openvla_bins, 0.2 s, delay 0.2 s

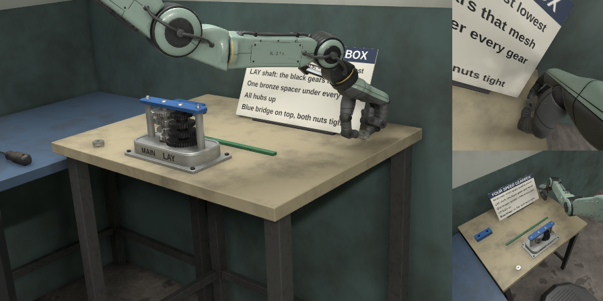R 328 -31 1532, 6 95 32, 89 -20 42, 13, tips 23 34 128, 24 77 131, 8 54 76, -13 52 68. Base. Camera 494, -6 -95 -32

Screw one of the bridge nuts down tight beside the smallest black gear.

111 127 112 128 127 127 0 128 131 127 129 125 126 128 128 128 128 128 128 128 128 128
